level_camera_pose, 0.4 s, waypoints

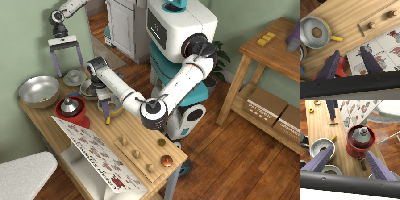R -367 746 851, 25 75 -61, -93 1 -37, 100. L -190 815 669, -2 100 0, 38 1 -93, 61. Base. Camera 1001, 2 74 67, 100 -3 0
R408686463525575439407501463100 L453704417498600500538501407061 B500500500

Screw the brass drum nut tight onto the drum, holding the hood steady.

R404702440531550419407500464100 L486720410500600500540500408061
